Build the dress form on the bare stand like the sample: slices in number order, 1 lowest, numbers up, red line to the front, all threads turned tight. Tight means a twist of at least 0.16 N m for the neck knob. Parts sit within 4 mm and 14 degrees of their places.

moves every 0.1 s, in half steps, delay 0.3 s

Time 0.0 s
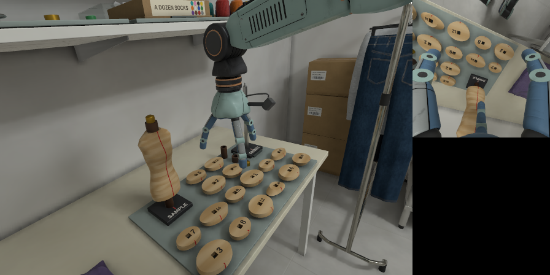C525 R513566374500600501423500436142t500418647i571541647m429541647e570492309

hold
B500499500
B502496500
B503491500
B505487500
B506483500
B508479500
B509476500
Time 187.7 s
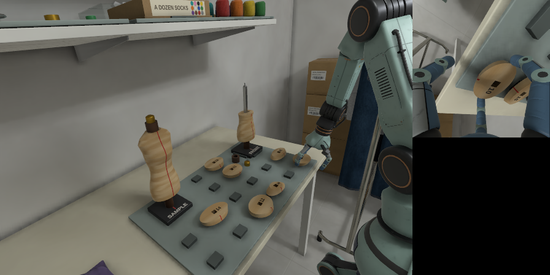C525 R603635455478596517424473559104t500444647i554530647m446530646e610500401

Rt500498500i487493500m513493500
R500498500t500503500i484491500m516491500
R500496500t500506500
R500492500m514495500
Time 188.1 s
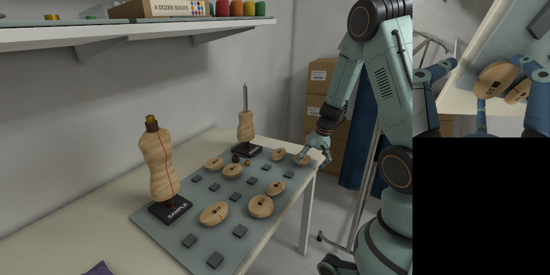C525 R603635455478596517424473559104t500443647i554530647m447530646e610500401

R500486500
R500482500
R500478500
R502478499
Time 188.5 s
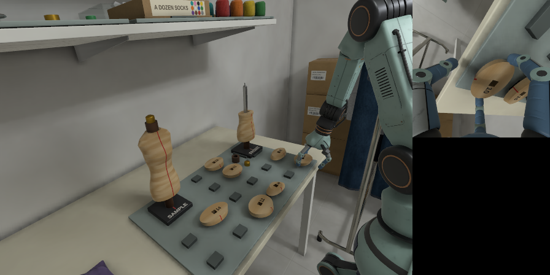C525 R602634455479596517424473559097t500448647i553526647m448525646e610500400

R502486499
hold
hold
hold
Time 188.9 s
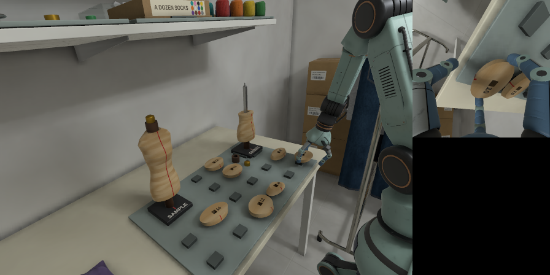C525 R603630455479596517424473559097t500448647i553526647m448525646e610498396

hold
R496476501
R493450505
R481428513
R468414524
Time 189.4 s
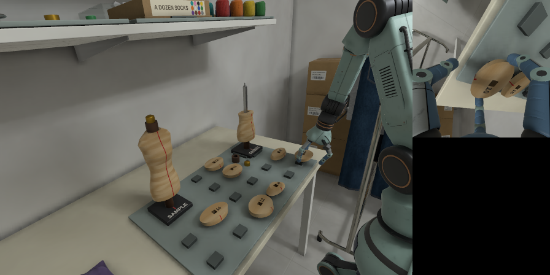C525 R603629455478596516424473559097t500448647i553526647m448525646e610497394

R458408532501502502500
R453410534
R451412535501502502500
R450412537501502502500
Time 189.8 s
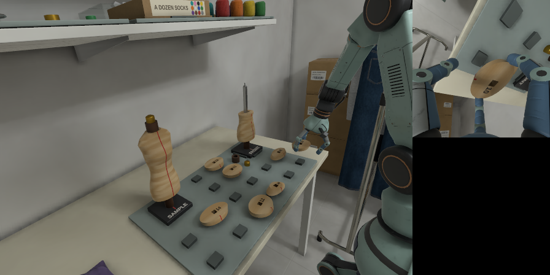C525 R599615458479596517424473559097t500448647i553525647m448525646e610494386

R451414535501502502500
R451410536501502502500
R451412536501502502500
R451414536501502502500
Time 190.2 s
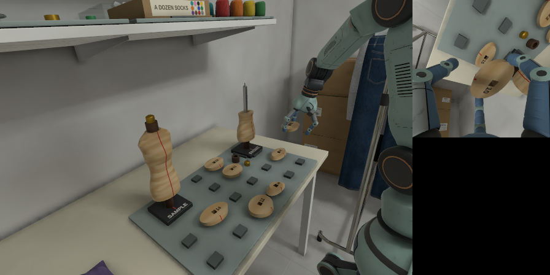C525 R587592467478596518425472560097t500448647i553525647m448525646e609492379

R451412535501502504500
R451412535501502504500
R451416536503502501500
R448420538503502501500
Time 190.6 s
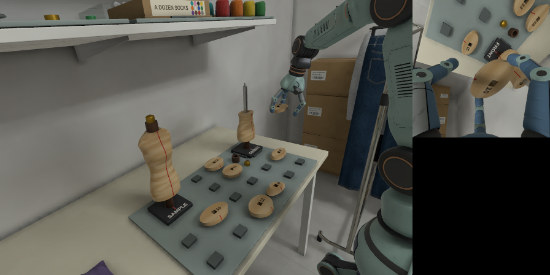C525 R577575474478596518426471561097t500448647i553525647m448525646e609493381

R441432542501502502500
R434446547501502502500
R432468552
R433484550
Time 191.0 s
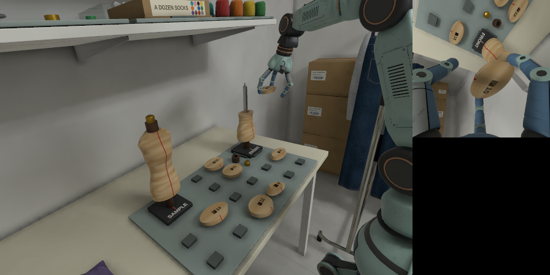C525 R564554483477595520428469562097t500448647i553525647m448525646e605496390

R446494539
R464498525
R485498512
hold
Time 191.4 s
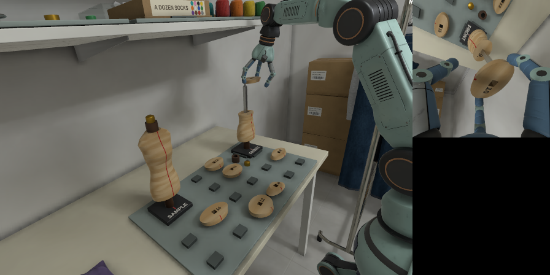C525 R550547494477595520428470563097t500448647i553525647m448525646e597505404

hold
hold
hold
hold
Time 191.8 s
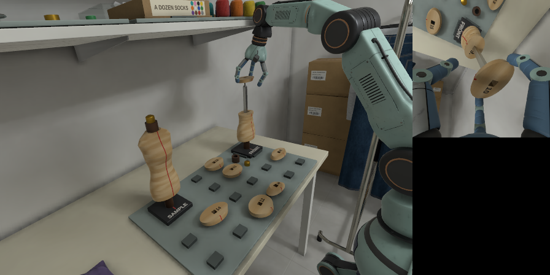C525 R547547496477595520429469563097t500448647i553525647m448525646e596506406

R500510500
R500522500
R499528498501500502500
R500532500
R500534500
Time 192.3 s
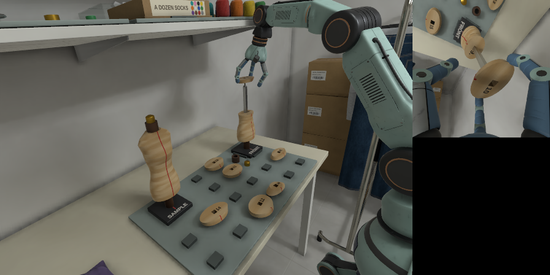C525 R547549496476595520429469563097t500448647i553525647m448525646e597506406

R500538500
R500554500
R500572500
R500584500
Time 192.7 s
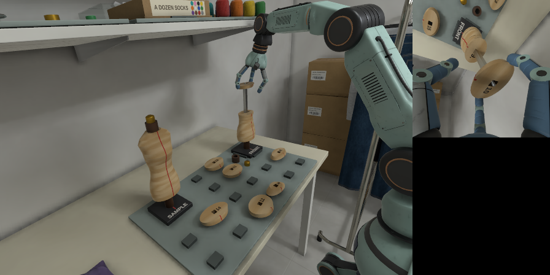C525 R547555496476595521429468563096t500448647i553525647m448525646e597505405

R500586500
R500574500
R499560498i487496500m513496500
R500540500t500496501i492499501m508499501
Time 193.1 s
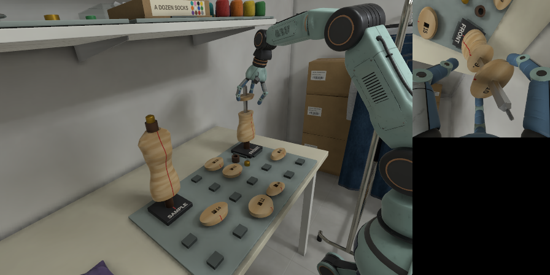C525 R547572496476595521429468563096t500448647i553525647m448524646e597505405

R500524500t500488500i501504501m499505501
Rt500484500i507508500m492508500
R500502500i507508499m492509499
Ri505507499m494507499
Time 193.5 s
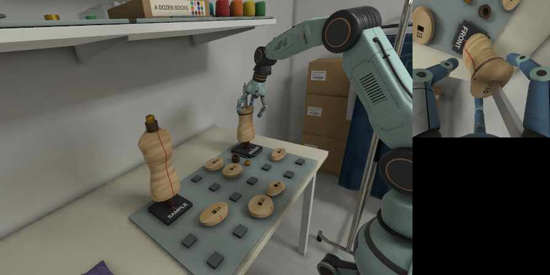C525 R547584496476595521429468563099t500445647i554525647m447524647e596506406

Ri502504500
hold
hold
R505500496t500498499i501500500m499501500
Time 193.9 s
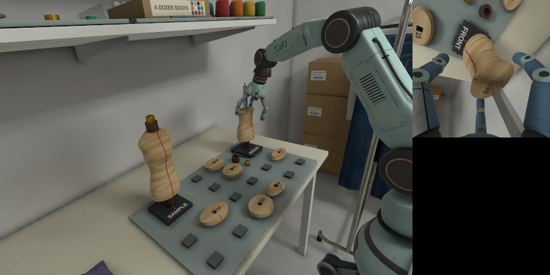C525 R547585496476595521429468563122t500431647i560534646m440534646e596506406

R511498490499500498500
R528496471497500497500t500498500
R539498450497502497500
R531510432494502494500
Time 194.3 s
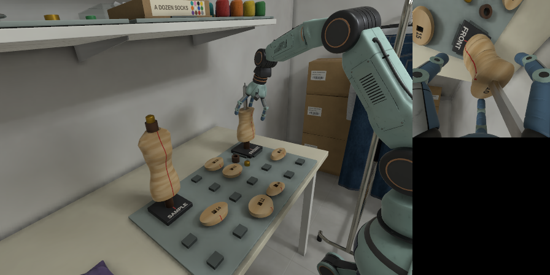C525 R547585496476595521429468563124t500431647i561535647m439535646e596506406

R512526419490502491500
R479544423490502489500
R457554433492502488500
R447558440490500489500
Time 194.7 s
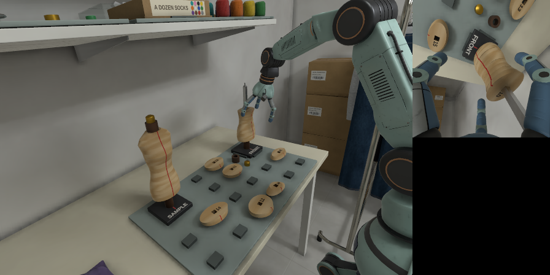C525 R554585486478596518429472564126t500429647i561535647m439536646e599501398

R445560441490500489500
R444560439490502489500
R442560440490502491500
R443558442490502491500
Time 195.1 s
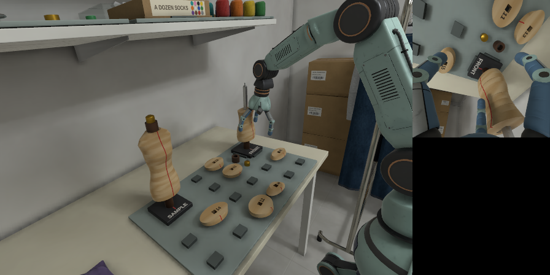C525 R546596470487598512427482566126t500429647i561535647m439536646e596501395

R446558443490502491500
R446556443490502491500
R452550449493502492500
R466536463494500494500
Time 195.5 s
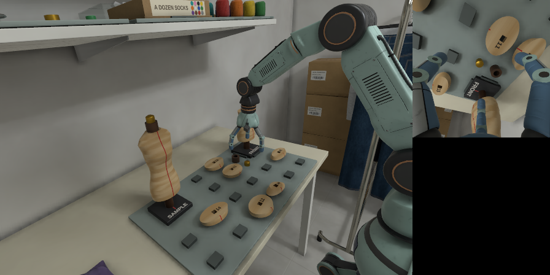C525 R532611455496600504428494569126t500429647i561535647m439536646e585507398

R479522478
R492510490
hold
hold
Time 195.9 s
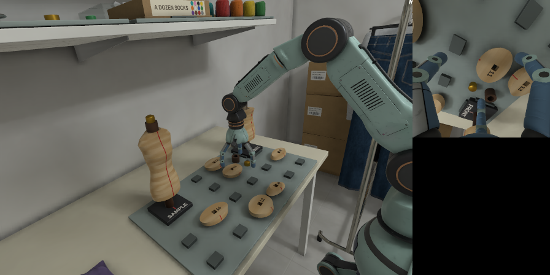C525 R523621445502600499428502569126t500429647i561535647m439536646e577511400

hold
R501516502
R501530502500498500500
R500536500
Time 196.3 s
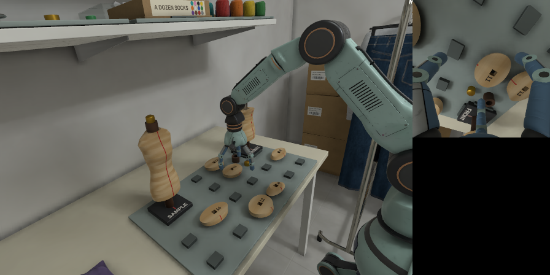C525 R523622445502600498428502569126t500429647i561535647m439536646e577511400

R502536499
R500530500
R500524500t500507500i495498500m506496500
R500514500t500513500i490495500m511493500
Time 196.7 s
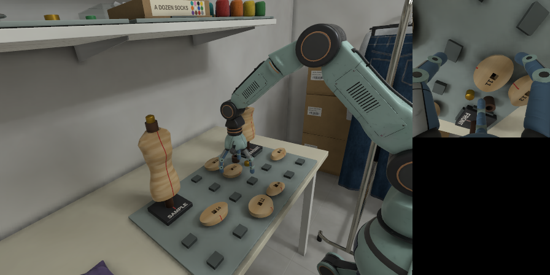C525 R523627445502600498427502569126t500429647i561535647m439536646e576514401

R500506500i490494500m511493500
R500502500t500507500i501500500m500500501
R500502500t500504500m499502501
Rt500503500
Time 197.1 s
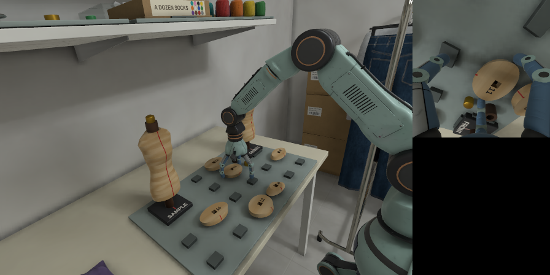C525 R523632445502600498427502569111t500438647i557532647m444531646e574516403

Rt500495500i493497500m507497500
Rt500498500i487493500m513493500
R500498500t500502501i484492501m516491500
R500496500
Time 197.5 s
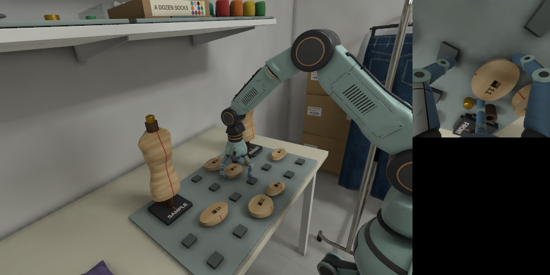C525 R523633445502600498427502569110t500444647i558533647m443532647e574516403

R500492500
R500486500
R500480500
R500478500
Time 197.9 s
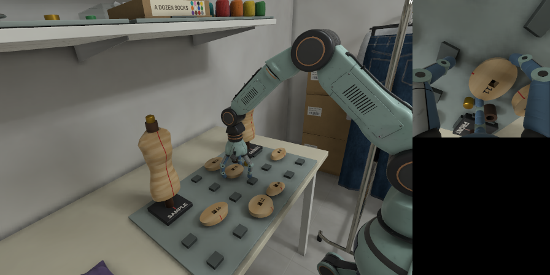C525 R523632445502600498427502569103t500444648i555528647m446526647e574516403

R500478500
R500486500
hold
hold
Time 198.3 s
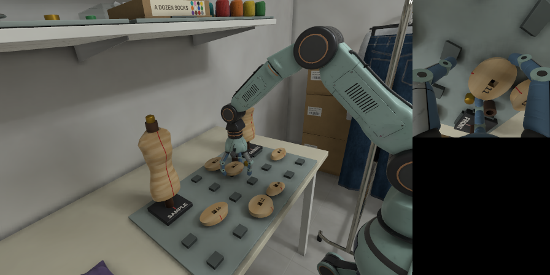C525 R523628445502600499427502569102t500444648i555527647m446526647e576514401

hold
hold
R501476502
R502452506
R506430517503498503500
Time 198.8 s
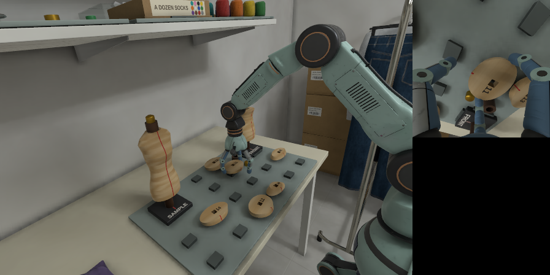C525 R523627445502600498427502569102t500444648i555527647m446526647e576513401

R511412530507498508500
R516404539508500510500
R518404545508500510500
R516408545510498511500
